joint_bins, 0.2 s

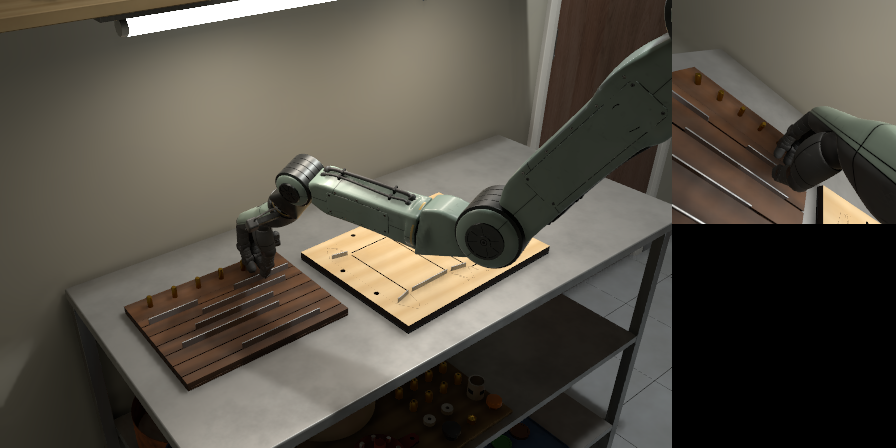R joints -24 27 67 -14 -60 23, 714 255 46, 0 0 -100, 100 7 0, 10, tips 20 42 149, 31 71 150, 8 71 150, -13 49 80. Torso joints 737. Camera -299 771 798, 71 -49 -50, -57 -82 -1

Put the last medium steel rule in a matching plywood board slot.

127 128 122 127 133 130 3 127 130 128 128 125 128 128 126 128 128 128 128 128
